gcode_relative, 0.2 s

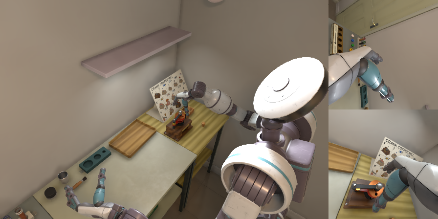R 666 -315 1020, 1 0 -100, 95 -30 0, 119, tips 22 -14 152, 33 129 154, 9 130 154. L 540 543 1252, 88 -47 11, -47 -80 36, 119, tips 21 14 152, 30 -130 154, 6 -130 154. Base. Camera 38 754 2001, 46 -63 -63, -79 -62 4

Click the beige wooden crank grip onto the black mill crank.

T1 G91 G1 X-0.9 Y-1.8 Z-2.0 A-0.6 B-1.9 C-0.5 S111.8
T1 M100 (thumb) -0.2 6.9 1.2
T1 M100 (index) 0.2 -9.0 0.6
T1 M100 (middle) -0.2 -6.3 0.3
